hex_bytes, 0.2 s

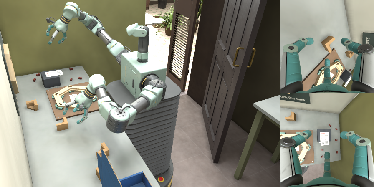R -536 663 1612, -57 82 -2, 2 3 100, 83, tips 0 -55 147, 41 24 146, -40 23 146. L -324 893 1127, -58 81 -12, -71 -57 -42, 83, tips 0 49 146, 43 -25 146, -43 -25 147. Base. Camera 1013, 3 55 84, 100 -5 0

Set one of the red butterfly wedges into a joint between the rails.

7CC8E39077FB7B37318B680083F7F67B57D479684C7D47948008008008008008006BA800800800800800800800800800800800800
